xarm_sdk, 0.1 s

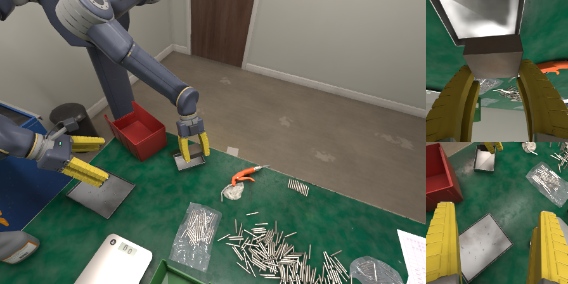R 661 28 219, -10 68 -72, 99 14 0, 110. L 604 327 90, 45 9 -89, -18 98 1, 60. Camera 1088 218 756, -62 22 -76, 26 96 7
right.set_servo_cartesian([660.9, 27.6, 219.4, -179.9, -43.7, 98.0])
right.set_gripper_position(849)
left.set_servo_cartesian([604.3, 326.8, 90.5, 179.6, 27.4, -169.7])
left.set_gripper_position(459)

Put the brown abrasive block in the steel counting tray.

right.set_servo_cartesian([661.0, 27.5, 219.3, -179.9, -43.8, 98.0])
right.set_gripper_position(850)
left.set_servo_cartesian([590.6, 311.0, 74.5, 180.2, 27.0, -171.9])
left.set_gripper_position(174)
